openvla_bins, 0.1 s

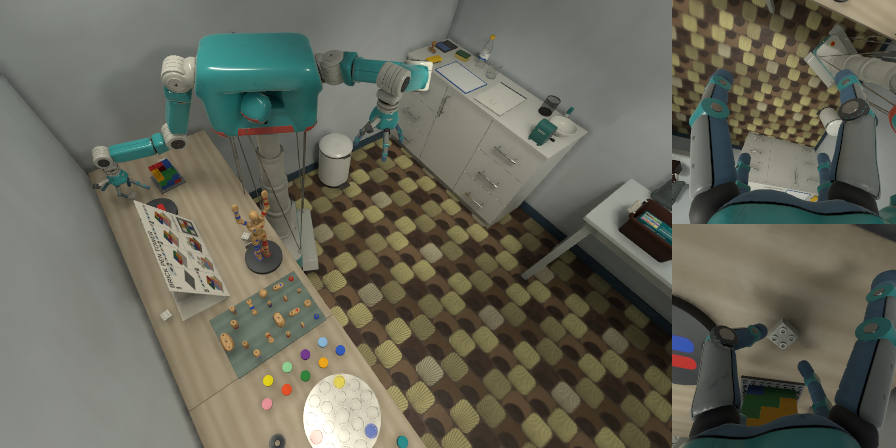R -960 -155 1527, -6 54 84, -11 -84 53, 52, tips 0 -33 123, 96 0 108, 0 33 123, -96 0 109. L 133 -259 1037, -7 54 84, -99 9 -14, 126, tips 0 73 123, 73 0 123, 0 -73 123, -73 0 123. Base. Camera 1321, 7 -54 -84

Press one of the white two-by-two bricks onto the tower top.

128 132 135 128 128 128 87 128 128 128 128 128 128 128 128 128 128 128 128 128 128 128 128 128 128 255 128 128 128 128 128 128 128 128 128 128 128 128 128 128 128
